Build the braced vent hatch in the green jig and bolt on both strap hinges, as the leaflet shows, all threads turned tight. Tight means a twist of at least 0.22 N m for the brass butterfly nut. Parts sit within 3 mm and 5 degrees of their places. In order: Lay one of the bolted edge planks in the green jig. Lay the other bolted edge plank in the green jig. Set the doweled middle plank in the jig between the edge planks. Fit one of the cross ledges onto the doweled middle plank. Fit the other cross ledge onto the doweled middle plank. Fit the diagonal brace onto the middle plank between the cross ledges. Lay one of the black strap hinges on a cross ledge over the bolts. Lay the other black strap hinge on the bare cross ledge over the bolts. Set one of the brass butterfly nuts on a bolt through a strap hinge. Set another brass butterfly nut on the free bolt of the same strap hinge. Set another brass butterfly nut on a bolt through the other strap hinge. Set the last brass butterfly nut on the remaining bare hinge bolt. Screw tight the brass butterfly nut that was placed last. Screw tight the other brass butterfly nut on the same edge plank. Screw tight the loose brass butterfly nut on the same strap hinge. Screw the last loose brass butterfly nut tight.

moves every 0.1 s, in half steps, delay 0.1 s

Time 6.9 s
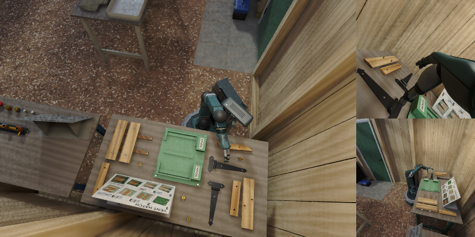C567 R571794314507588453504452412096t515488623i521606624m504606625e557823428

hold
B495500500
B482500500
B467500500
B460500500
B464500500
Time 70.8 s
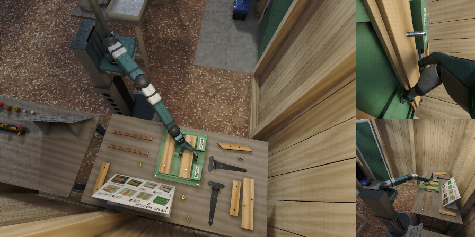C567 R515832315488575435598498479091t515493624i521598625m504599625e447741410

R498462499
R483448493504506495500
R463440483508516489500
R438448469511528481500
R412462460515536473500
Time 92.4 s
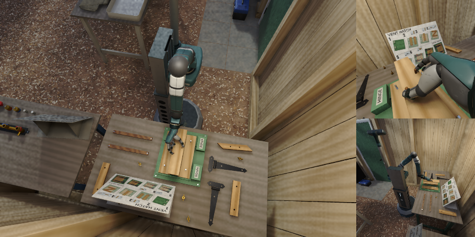C567 R497798322542562434416500446046t515504624i515586626m506545563e501681392

R500562503
R502574504
R504570505498500499500
R501558506
R500544503
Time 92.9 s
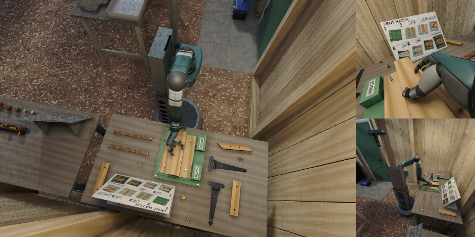C567 R497817323543561434416500446046t515504624i515586626m506545563e499699380

R500532503
R500518503
hold
R499498502501500498500
R500498500
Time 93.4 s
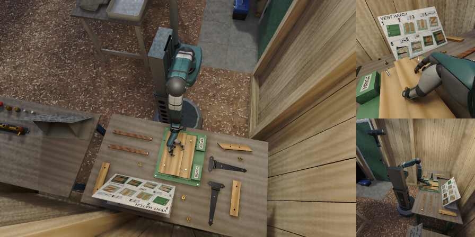C567 R497821323543561434416501446046t515504624i515586626m506545563e498703379

R500500500500500500500
hold
hold
hold
hold
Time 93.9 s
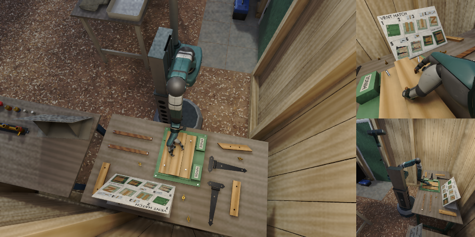C567 R497821323543561434416501446046t515504624i515586626m506545563e498703378

hold
hold
R503498500
hold
hold
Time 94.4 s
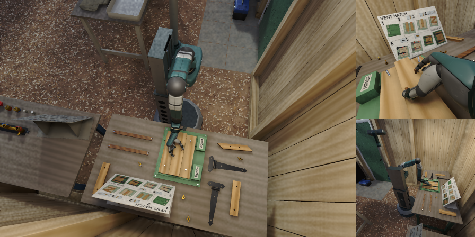C567 R498821323543561434416501446046t515504624i515586626m506545563e499703378

hold
R499502502
R497504500497500500500
R497504500
R500506500
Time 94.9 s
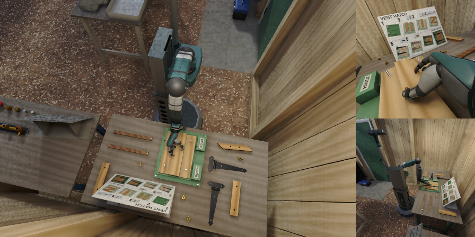C567 R497822323543561433416500446046t515504624i515586626m506545563e498704378

R500508500
R500510500
R499510502
R499508502
R500508500
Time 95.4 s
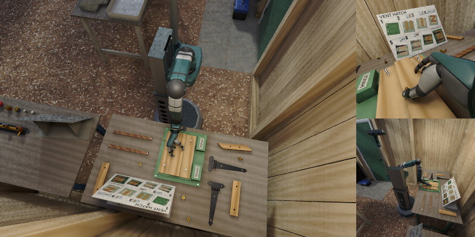C567 R497824323543561433416500446046t515504624i515586626m506545563e498707377

R500508500
R500508500
R500510500
R499510502
R499508502
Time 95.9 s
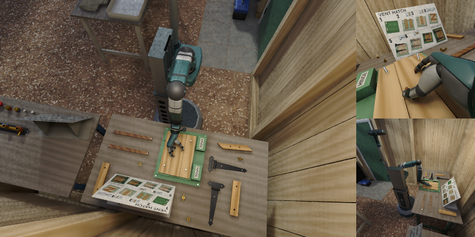C567 R497827323543561433416500446046t515504624i515586626m506545563e498710376

R500506500
hold
hold
R500500500500500500500
hold
hold
hold
R500500500
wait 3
Rt500513500i500488499
Rt500506500i500494500
Rt500499500i500501500
Rt500498500i500502500
Rt500496500i500504500
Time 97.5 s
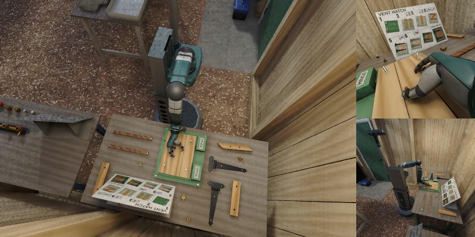C567 R497827323543561433416499446049t516502624i515587625m506545563e498710376

Rt500494500i500509500m500499503
Rt499496500m500499507
Rt499499500i500504500m500498507
Rm500500506
R500490500m500500504
R502474501t500501500m500500504
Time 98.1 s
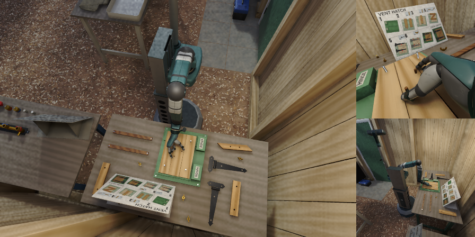C567 R497827323543561433416500446056t515498624i515595626m506543571e498709376

R502454501t500505500i500496500
R500438500m500500501
R498436496t500505500i500496500
R498444496t500504500i500496500
R498456496501500498500t500501500i500499500
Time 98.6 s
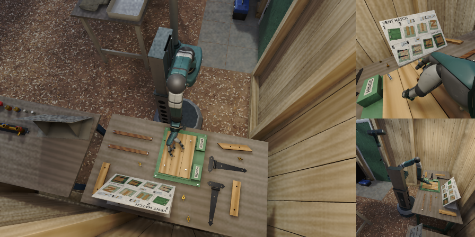C567 R497815323543561433416500446049t515503624i515591626m506543574e499698381

R498468496t500506500i500495500m500500499
R498480496500500500500t500499500i500501500m500501500
Rt500504500i500496500m500500499
R500498500t500499500i500499500m500500501
Ri500499500
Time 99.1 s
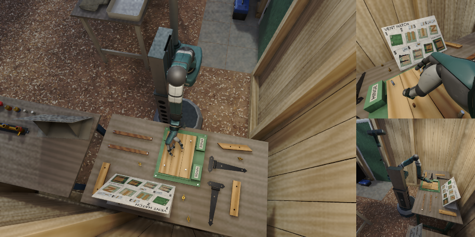C567 R496807322542561433416500447043t515507624i515586626m506543574e499690385

Rt500499500
B500500496
B500500487
B500500473
B500500460
R497500500 B501500448
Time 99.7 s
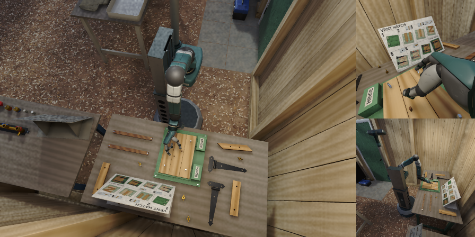C567 R491807322540561431413500450044t515506624i515587626m506543575e497690385

B501500439
B500500432
B500500428
B501500426
B501500426
